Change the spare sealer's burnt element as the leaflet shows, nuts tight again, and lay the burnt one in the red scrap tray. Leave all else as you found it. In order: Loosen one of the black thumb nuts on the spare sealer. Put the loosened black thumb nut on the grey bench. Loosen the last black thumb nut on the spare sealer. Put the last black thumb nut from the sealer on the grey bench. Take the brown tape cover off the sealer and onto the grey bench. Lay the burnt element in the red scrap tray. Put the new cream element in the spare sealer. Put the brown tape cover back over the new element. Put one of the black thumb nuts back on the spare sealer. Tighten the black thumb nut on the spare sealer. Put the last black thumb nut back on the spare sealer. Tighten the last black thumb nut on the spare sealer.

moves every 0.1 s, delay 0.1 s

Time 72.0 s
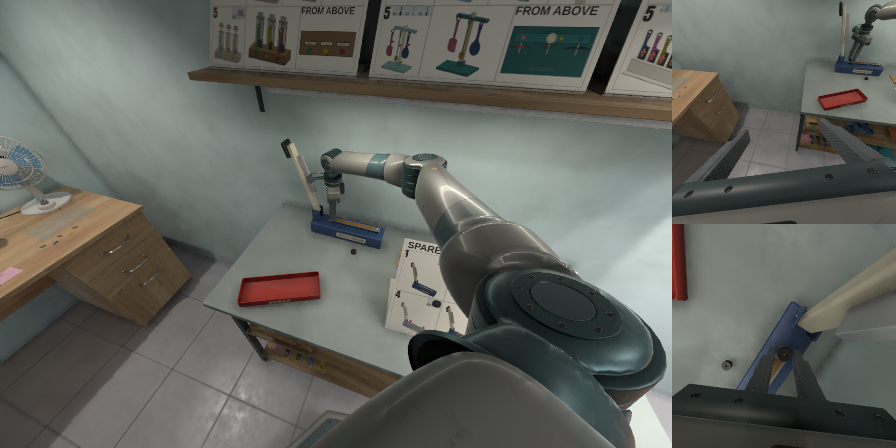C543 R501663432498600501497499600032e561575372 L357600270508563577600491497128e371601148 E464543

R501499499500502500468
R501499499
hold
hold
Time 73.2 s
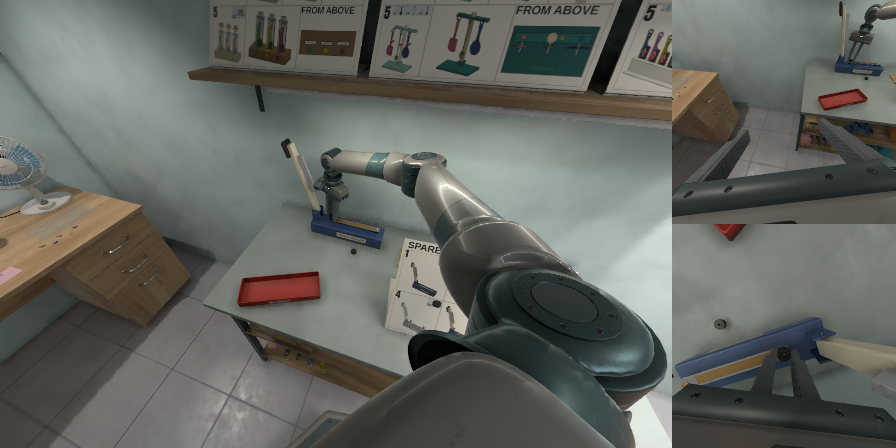C543 R501663432498600500424498565023e560575372 L357600270508563577600491497128e371601148 E464543

R501499499502425500500
R501499499502425500500
R501499499502425499500
R502499499502425499500e498499500
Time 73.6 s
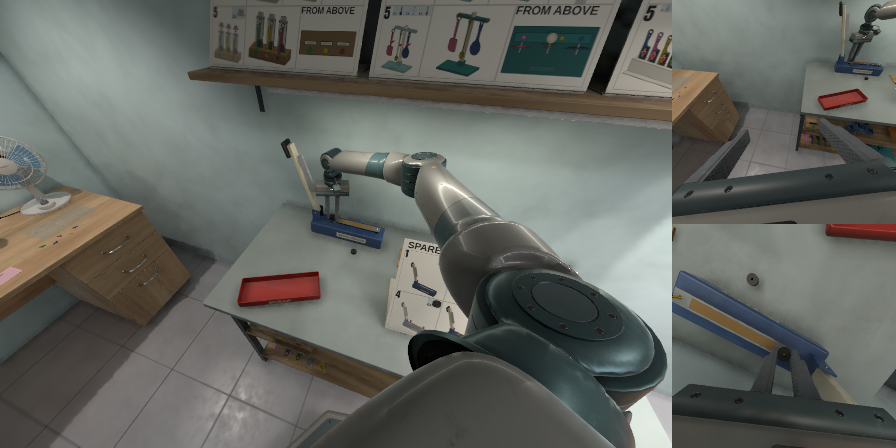C543 R501663432498600501401498487023e560575372 L357600270508563577600491497128e371601148 E464543

R502499499502425499500
R502499499502425499500
R502499499502425499500
R502499499502425498500e496497500
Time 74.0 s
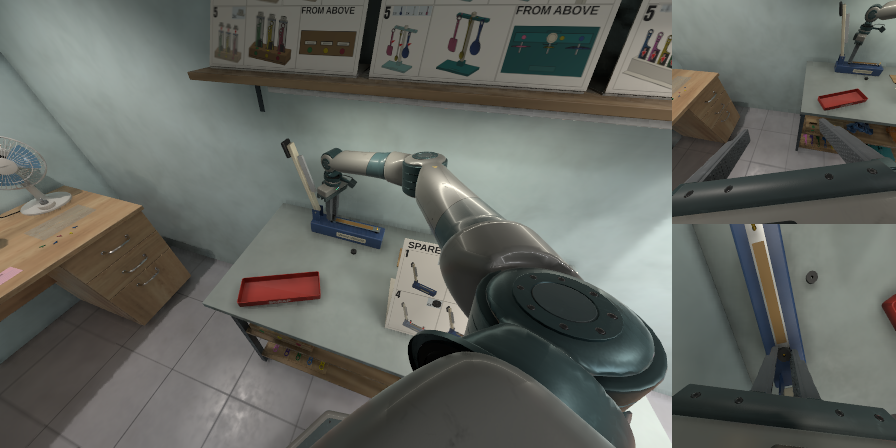C543 R501663432497600501443499418023e561574372 L357600270508563577600491497128e371601148 E464543

R502499499502425498500
R502499499503425498500
R502499499503425499500
R502499499503425499500
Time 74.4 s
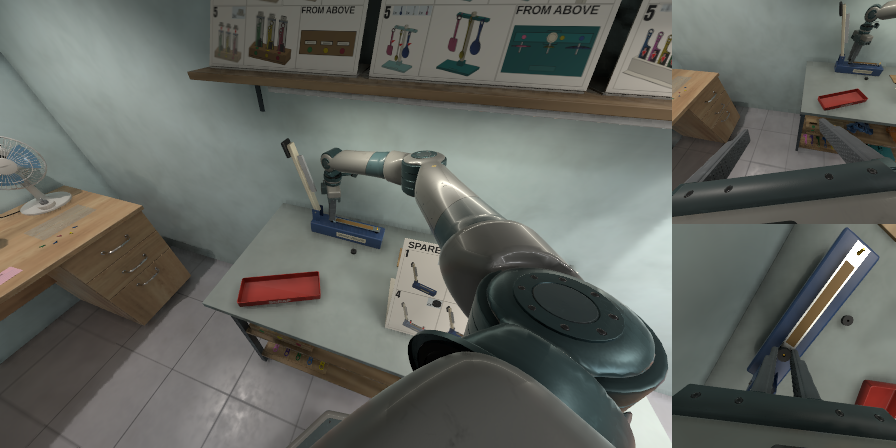C543 R501662432498600500523501403023e560574372 L357600270508563577600491497128e371601148 E464543

R502499500503425499500e498499500
R502499500503425499500
R502499500503425499500
R502499500502425499500
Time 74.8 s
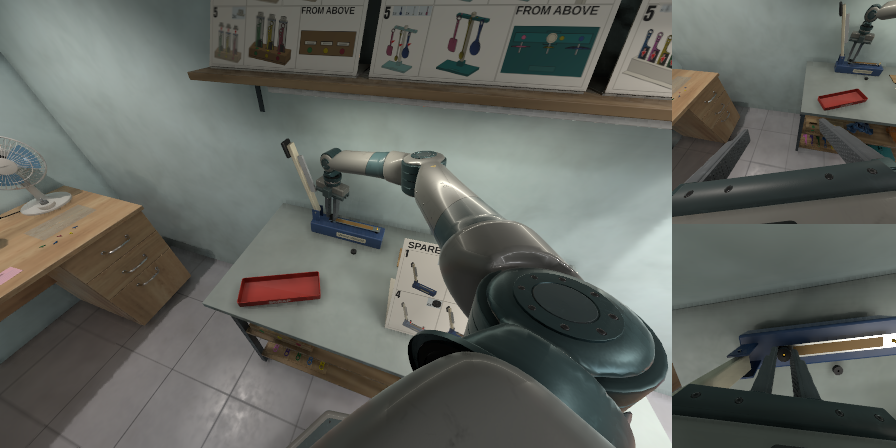C543 R501663432498600501587502452023e560574372 L357600270508563577600491497128e371601148 E464543

R502499500502427500500e499498500
R502499500502433500500
R502499500502443500500
R502499500502461500500
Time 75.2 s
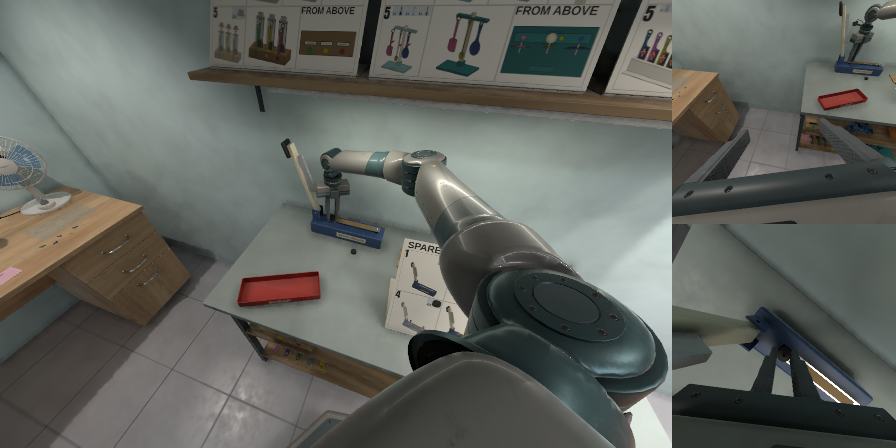C543 R501663432498600501596502528023e560573372 L357600270508563577600491497128e371601148 E464543

R502499500501479500500
hold
hold
hold
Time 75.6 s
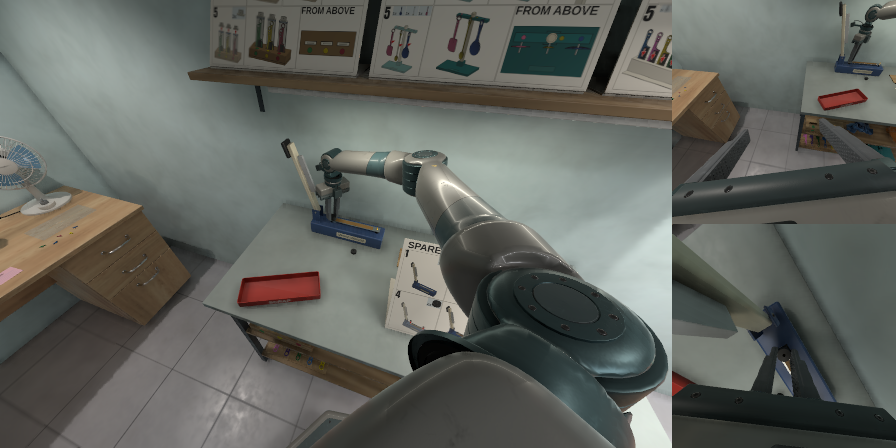C543 R501663432498600501585501552023e561574372 L357600270508563577600491497128e371601148 E464543

hold
R501499500500500500515
R501499500500501500509
hold
hold
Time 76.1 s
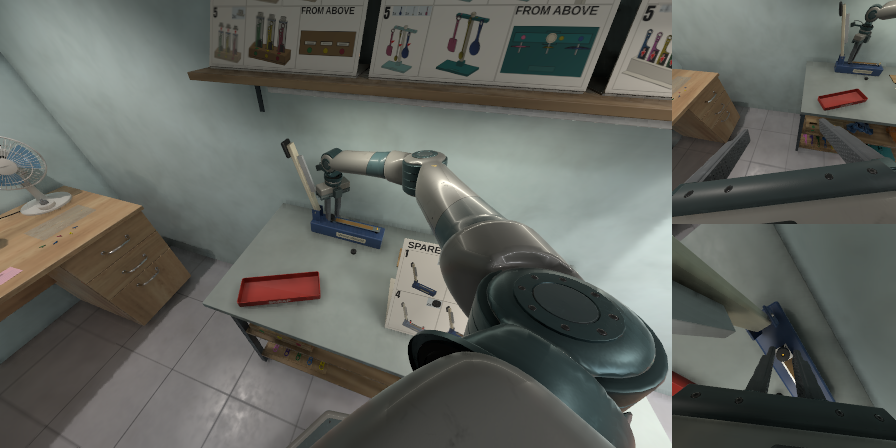C543 R501663432498600501585501552032e561574372 L357600270508563577600491497128e371601148 E464543

R500498499500512500500
R501498499500534500500
R501499499499556501500e496500501
R501499499499569501500
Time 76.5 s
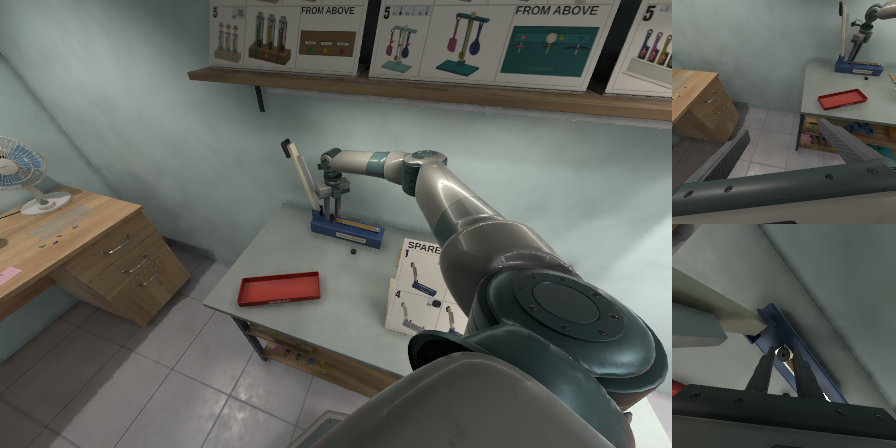C543 R501662432498600501594501535032e560574372 L357600270508563577600491497128e371601148 E464543

R501499499499573501500
R501499499499574501500
R501499499498575501500e496501500
R501499499498575501500
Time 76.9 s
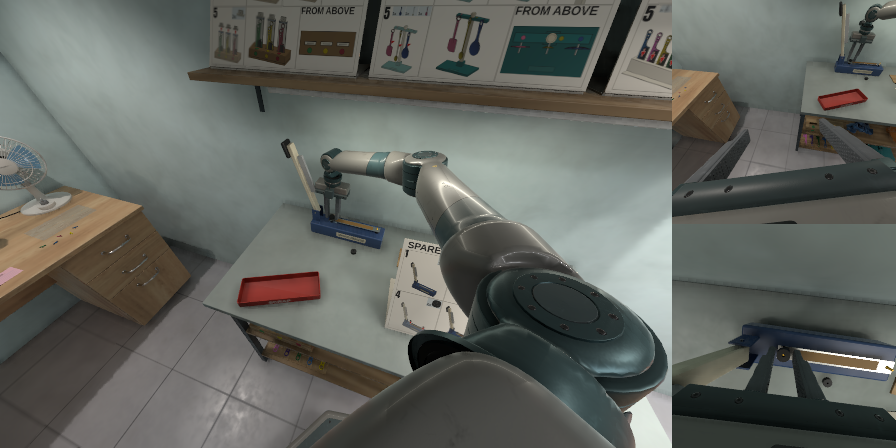C543 R501663432498600502590502456032e561574372 L357600270508563577600491497128e371601148 E464543

R501499499498575501500
R500499499499575501500
R501499499499575501500e496500501
R501499499499575501500
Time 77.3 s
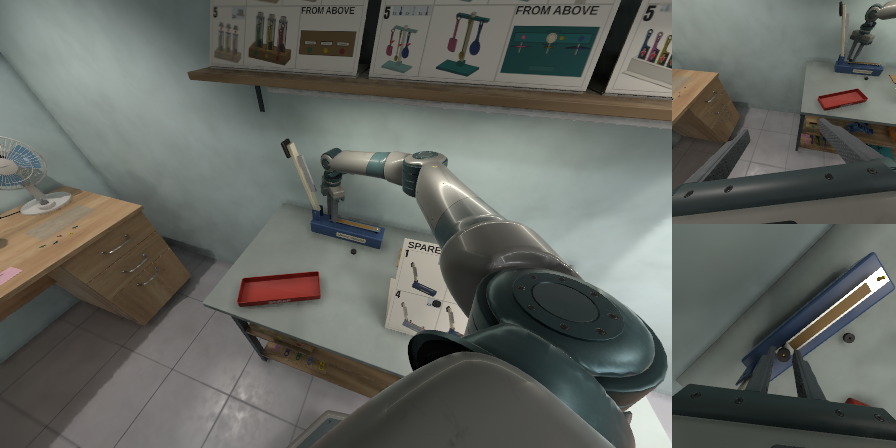C543 R501662432498600501528502404032e561574372 L357600270508563577600491497128e371601148 E464543

R501499499498575501500
R501499500498575501500
R501499500498575501500e496501499
R501499499498575501500
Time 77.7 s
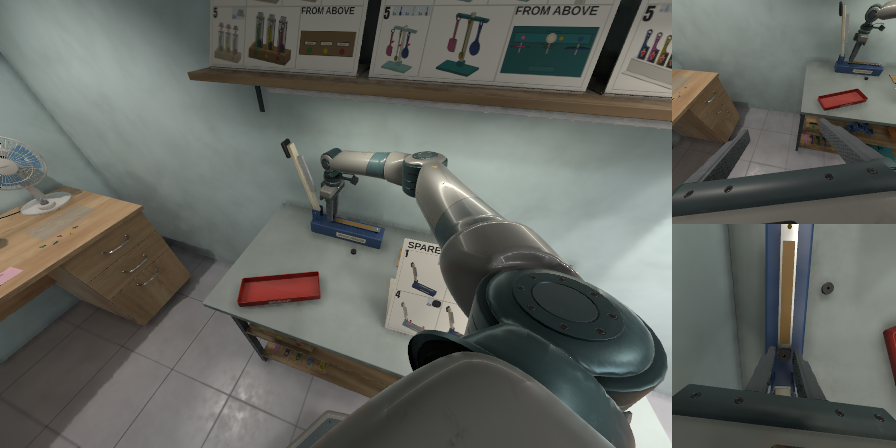C543 R501662432498600501447500415032e561574372 L357600270508563577600491497128e371601148 E464543

R501499499499575501500
R501499499499575501500
R501500499499575501500e497500500
R500499499498575501500
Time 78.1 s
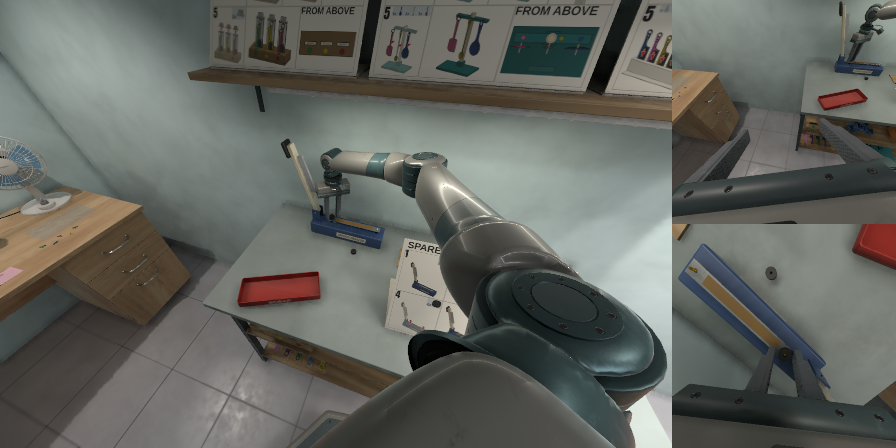C543 R501663432498600502402499482032e561575372 L357600270508563577600491497128e371601148 E464543

R500499499498575501500
R500499499498575502500
R501499499499575501500e497502500
R501499499499575501500
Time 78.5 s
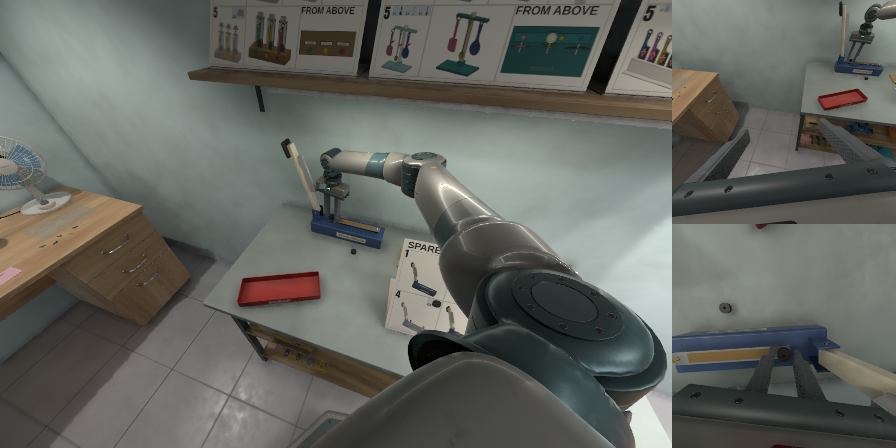C543 R501663432498600501421498561032e560575372 L357600270508563577600491497128e371601148 E464543

R501499499499570501500
R501499499499563501500
R501499499499548501500e497501500
R501499499500529501500
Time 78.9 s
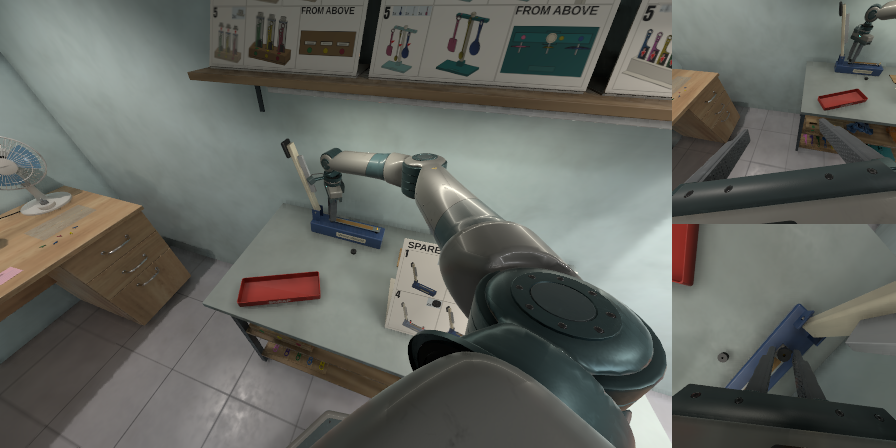C543 R501663432498600501485499599032e560575372 L357600270508563577600491497128e371601148 E464543

hold
R501499499500504500500
R501499499500501500468
hold
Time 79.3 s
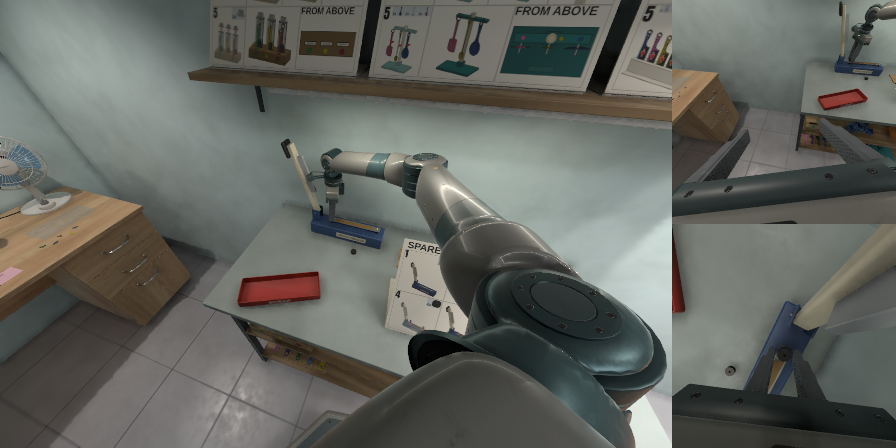C543 R501663432498600501503499600031e561575372 L357600270508563577600491497128e371601148 E464543

hold
hold
R501499499500488500500
R501499499501466500500
R501499499501444499500
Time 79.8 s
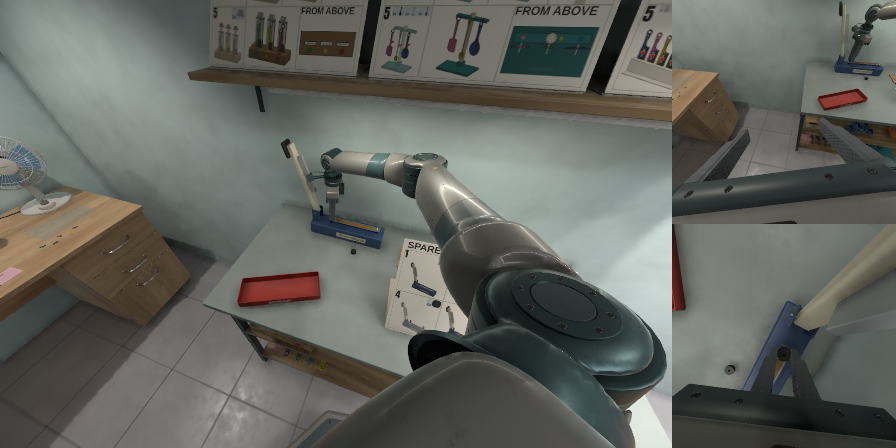C543 R501663432498600501497499600023e561575372 L357600270508563577600491497128e371601148 E464543

R501499499502431499500e496498501
R501499499502426499500
R501499499502425499500
R501499499502425499500
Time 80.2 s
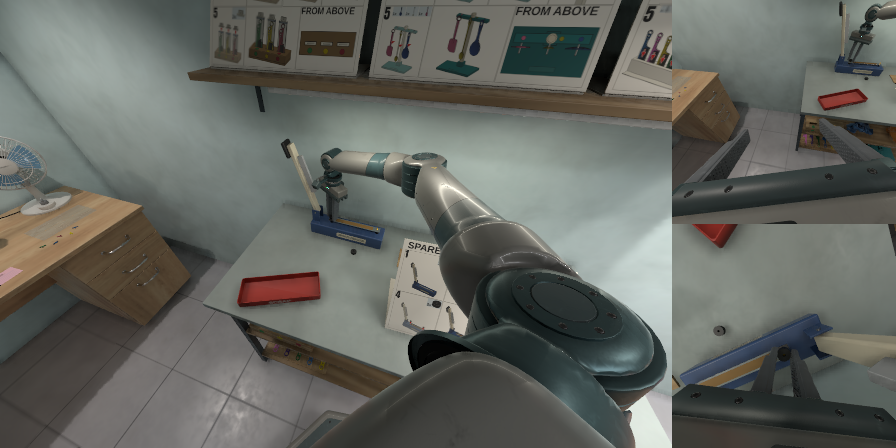C543 R501663432498600501431498572023e560575372 L357600270508563577600491497128e371601148 E464543

R501499499502425500500e497499501
R501499498502425500500
R501499498502425500500
R501499498502425499500
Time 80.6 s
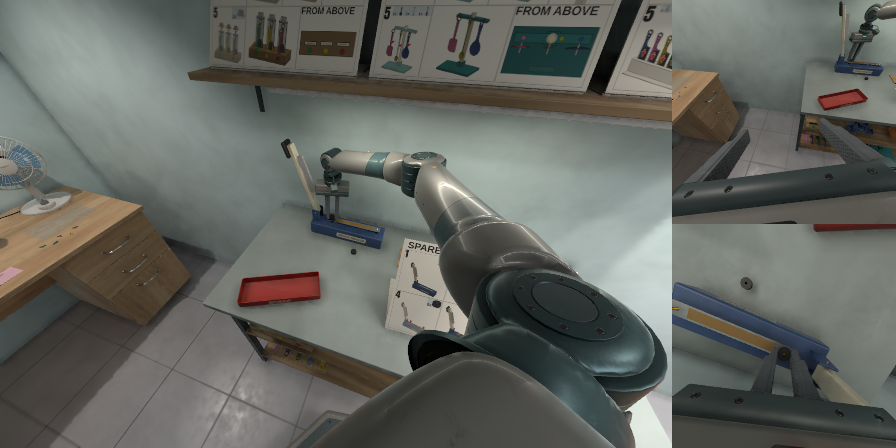C543 R501663432498600501400498508023e560574372 L357600270508563577600491497128e371601148 E464543

R502499498502425499500e497501501
R502499498502425499500
R502499498502425499500
R502499499502425498500e496498500
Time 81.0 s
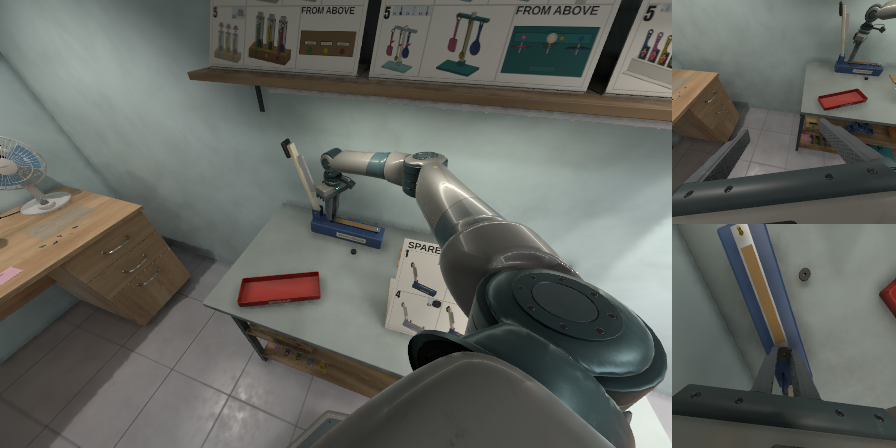C543 R501662432497600501435499424023e561574372 L357600270508563577600491497128e371601148 E464543

R503499499502425498500
R503499499502425498500
R503499499502425498500
R503499499503425498500e495499502
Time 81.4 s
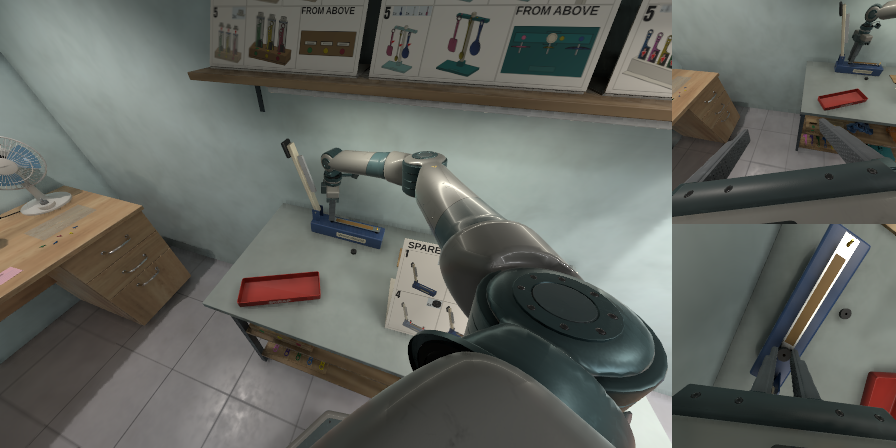C543 R501662432497600500513501401023e561574372 L357600270508563577600491497128e371601148 E464543

R502499500503425499500
R502499500503425499500
R502499500503426500500
R502499500503425500500e499499501
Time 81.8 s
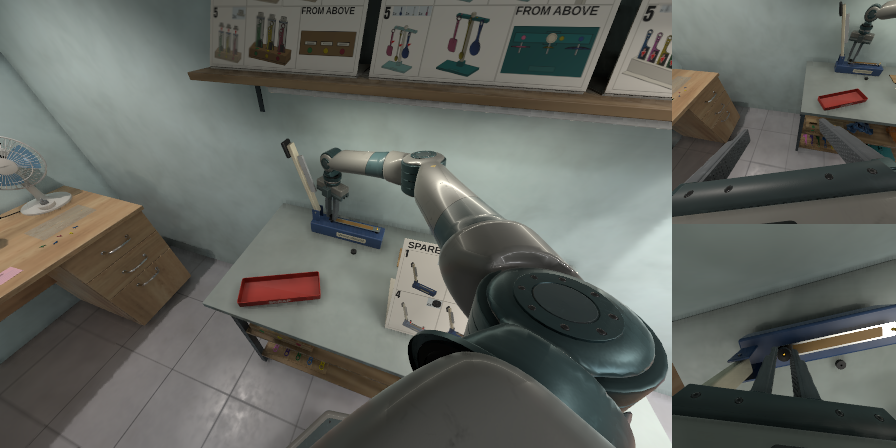C543 R501662432498600500582502443023e560574372 L357600270508563577600491497128e371601148 E464543

R502499500502425500500
R502499500502429500500
R502499500502436500500
R502499500502452500500
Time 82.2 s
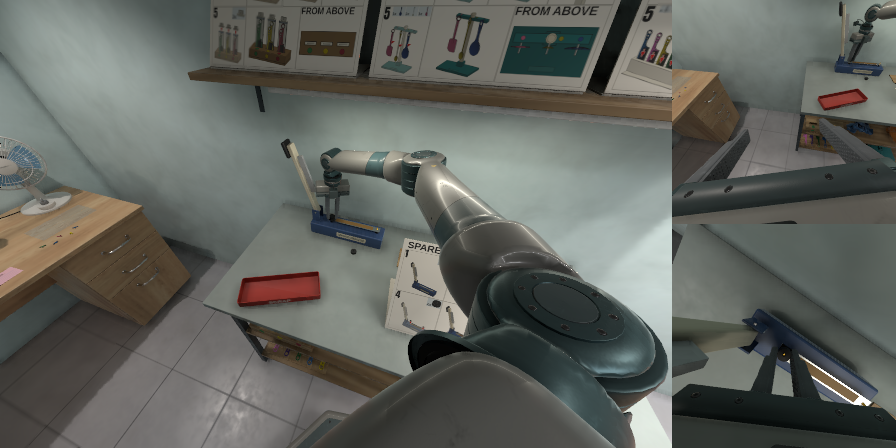C543 R501662432498600500598502520023e560574372 L357600270508563577600491497128e371601148 E464543

R502499500501471500500
R501499500501487500500
hold
hold
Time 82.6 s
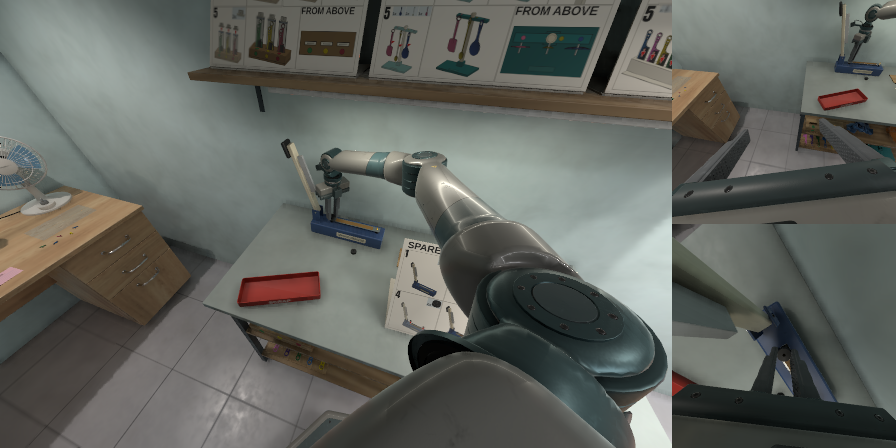C543 R501662432498600501586501552023e561574372 L357600270508563577600491497128e371601148 E464543

hold
R501499500501500500514
R501499500501500500509
hold
hold
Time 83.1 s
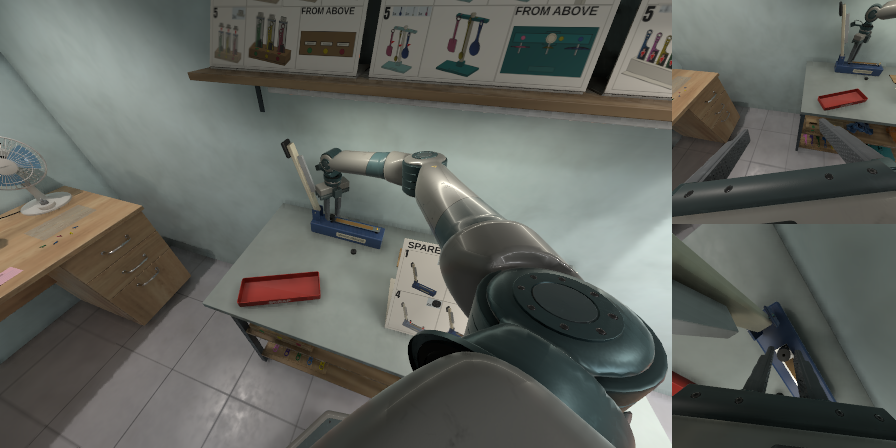C543 R501662432498600501585501552033e561574372 L357600270508563577600491497128e371601148 E464543

R501499499500504500500
R501499499499523501500e497498500
R501499499499546501500
R501499499499564501500
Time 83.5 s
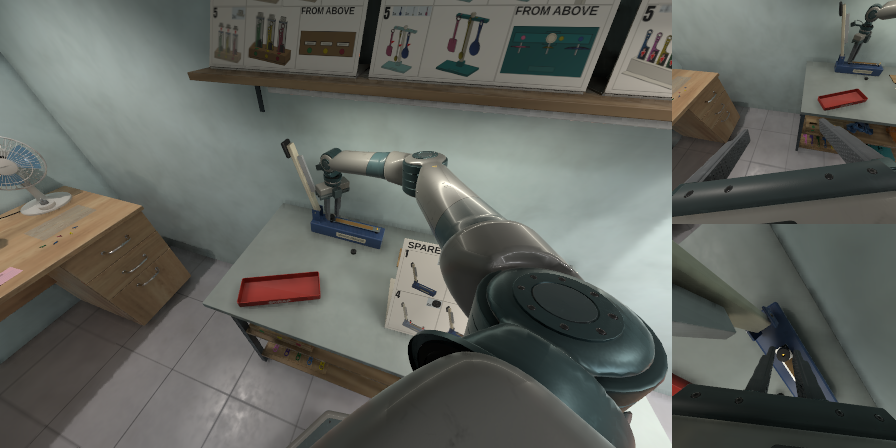C543 R501662432498600502586501550032e561574372 L357600270508563577600491497128e371601148 E464543

R500499499499572501500
R501499499498574501500e496501500
R501499499498574501500
R501499499498575501500
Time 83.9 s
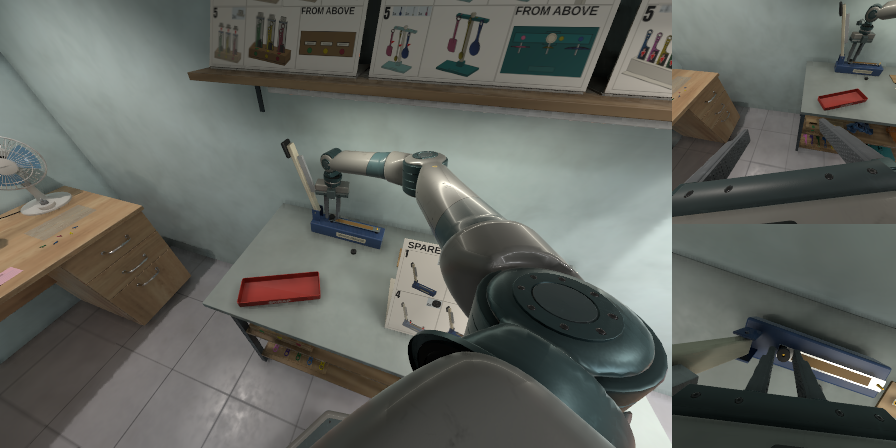C543 R501662432498600502599502486032e561574372 L357600270508563577600491497128e371601148 E464543

R500499499499575501500e495500501
R500499499499575501500
R501499499499575501500
R501499499499575501500
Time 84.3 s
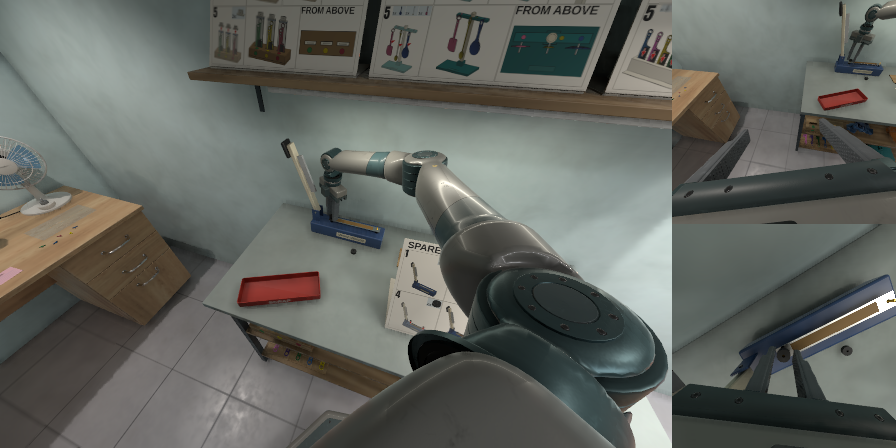C543 R501662432498600501547502412032e561574372 L357600270508563577600491497128e371601148 E464543

R501499499498575501500e497501499
R501499499498575501500
R501499499498575501500
R501499500498575501500e495502500
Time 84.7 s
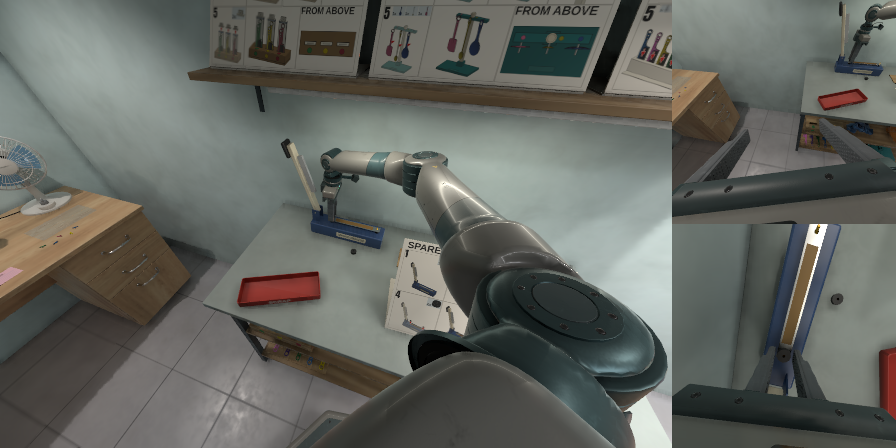C543 R501662432498600501466501406032e561574372 L357600270508563577600491497128e371601148 E464543

R501499499499575501500
R501499499499575501500
R501499499499574501500e497500500
R501499499498574501500
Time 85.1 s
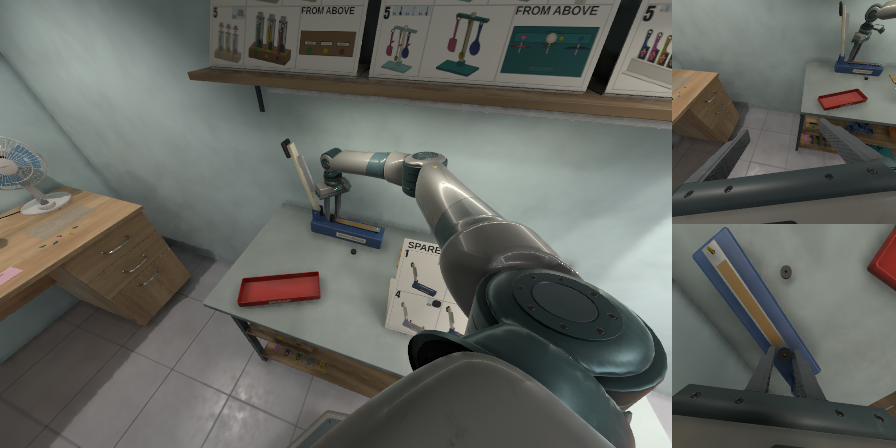C543 R501662432498600501412499453032e561574372 L357600270508563577600491497128e371601148 E464543

R501499499498575502500
R500499499498575501500
R501499499499575501500e496501501
R501499499499575501500
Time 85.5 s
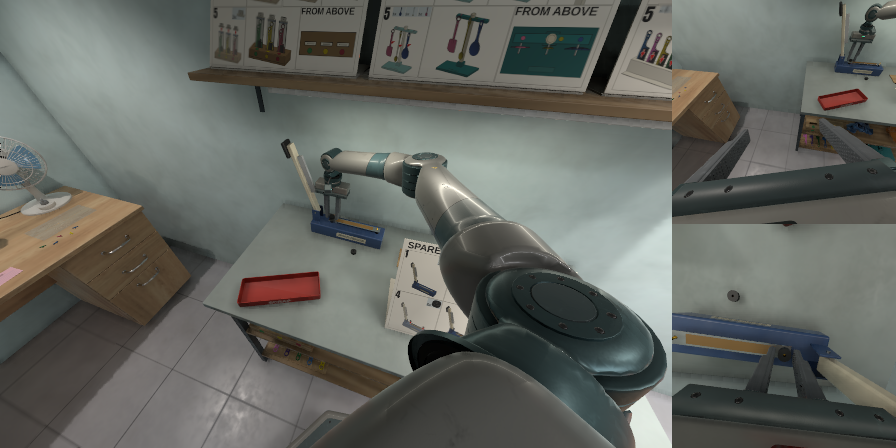C543 R501663432498600501410498543032e561575372 L357600270508563577600491497128e371601148 E464543

R501499499499574501500
R501499499499568501500
R501499499499558501500e497501500
R501499500500538501500
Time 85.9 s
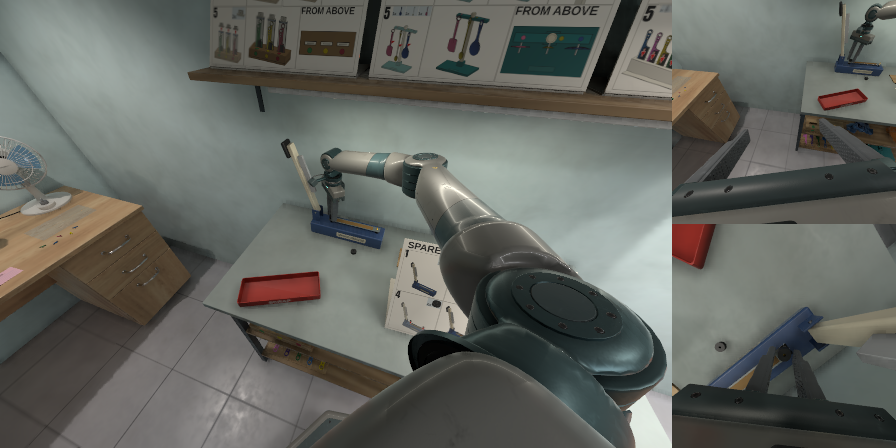C543 R501662432498600501469498595032e561575372 L357600270508563577600491497128e371601148 E464543

R500499500500520501500
hold
R501499499500502500468
hold
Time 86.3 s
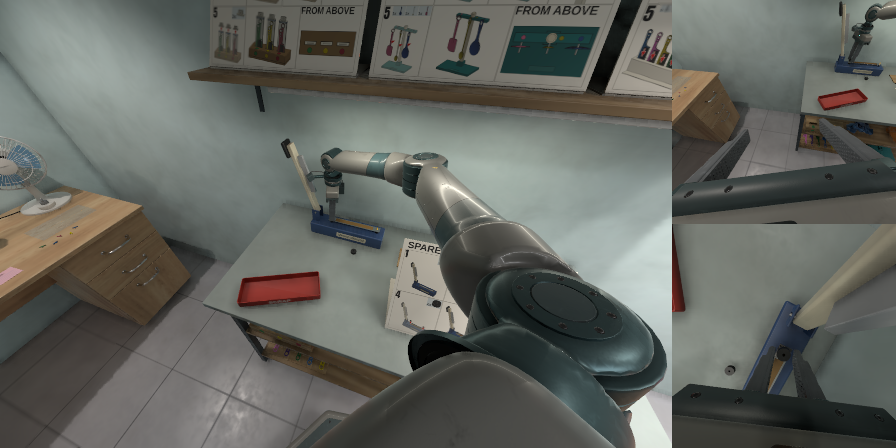C543 R501662432498600501503499600032e561575372 L357600270508563577600491497128e371601148 E464543

R501499499
hold
R501499499500496500500
R501499499500477500500
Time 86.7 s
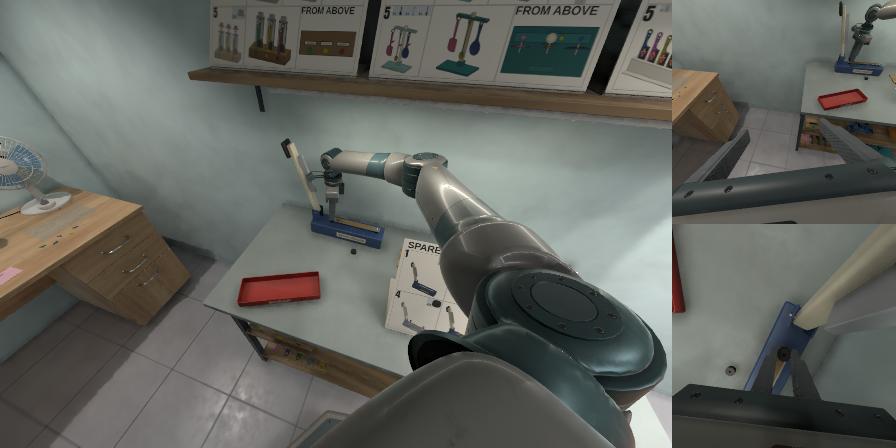C543 R501662432498600501503499600023e561575372 L357600270508563577600491497128e371601148 E464543

R501499499501454499500
R501499499501436499500e496499500
R501499499501428499500
R501499499502426499500
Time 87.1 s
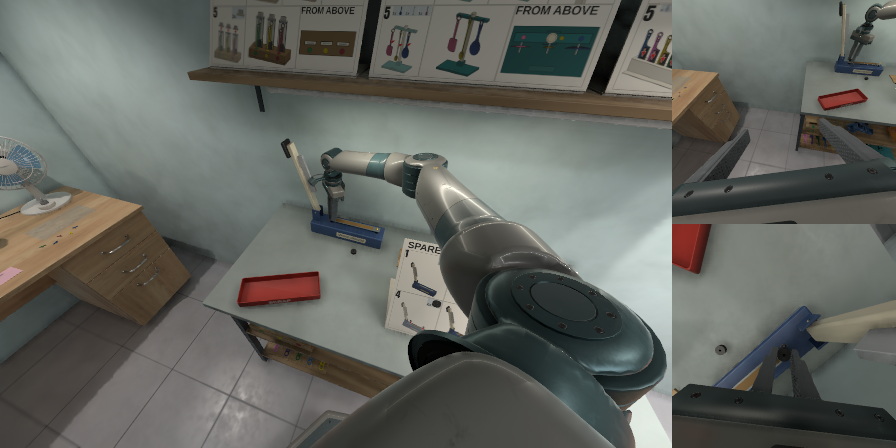C543 R501662432498600501456498590023e561575372 L357600270508563577600491497128e371601148 E464543

R501499499502426499500
R501499499502425499500e497497500
R501499499502425499500
R501499499502425500500
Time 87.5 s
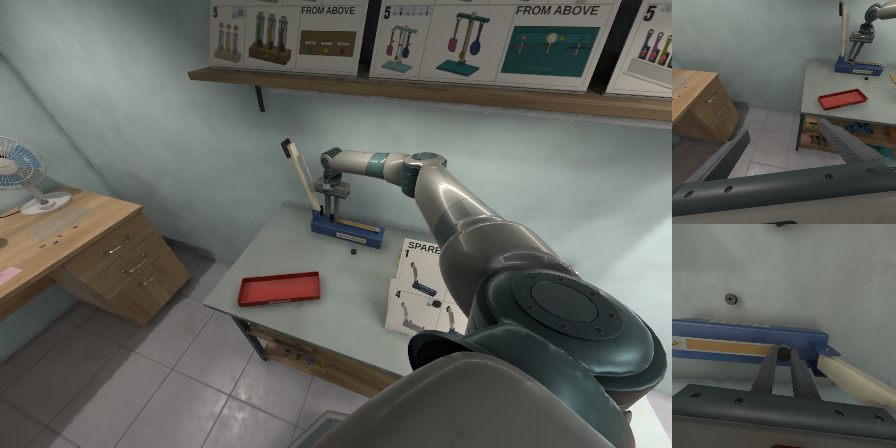C543 R501662432498600501404498528023e560575372 L357600270508563577600491497128e371601148 E464543

R501499499502425499500
R502499499502425499500
R502499499502425499500e498499500
R502499499502425499500
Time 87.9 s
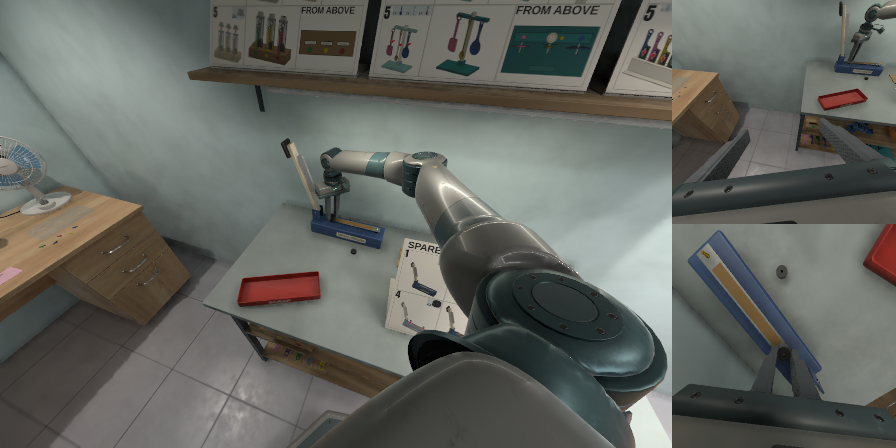C543 R501662432498600501415499448023e561574372 L357600270508563577600491497128e371601148 E464543

R502498499502425499500
R502498499502425498500
R502498499502425498500e496497500
R502498499503425498500
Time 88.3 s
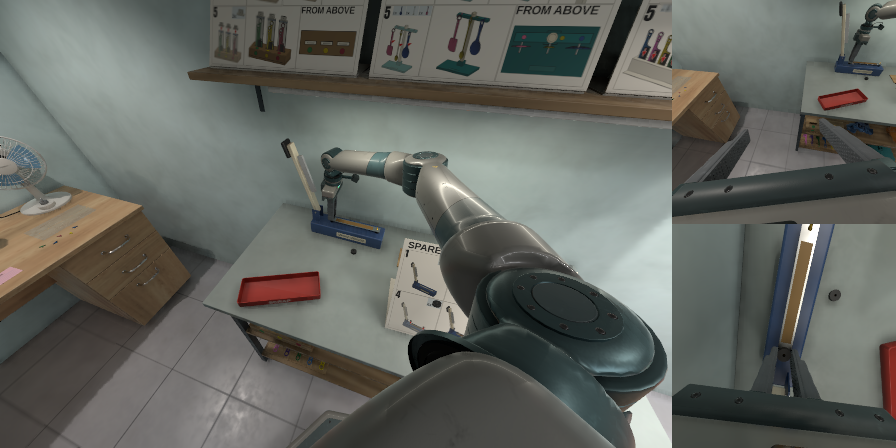C543 R501662432497600501481500402023e561574372 L357600270508563577600491497128e371601148 E464543

R502498499503425499500
R502498499503425499500
R502498500502425499500e496499500
R502498500502425499500
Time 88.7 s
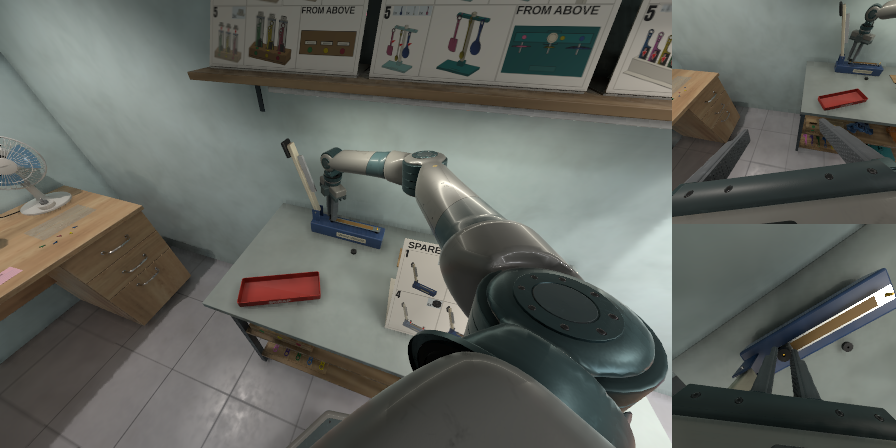C543 R501662431498600501552502414023e561574372 L357600270508563577600491497128e371601148 E464543

R502498500503425499500
R502498500503425500500
R502498500502427499500e498499500
R502499500501433499500
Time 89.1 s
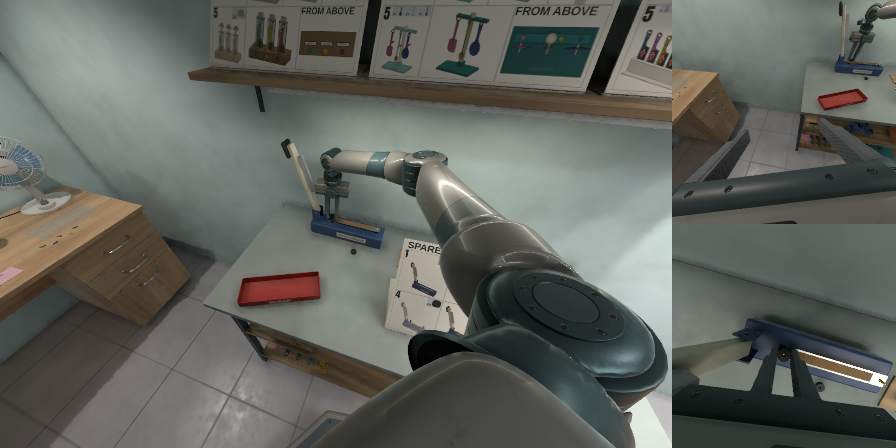C543 R501662432498600501598502481023e561574372 L357600270508563577600491497128e371601148 E464543

R501499500501443499500
R501498500501461499500
R501496500501479500500
hold
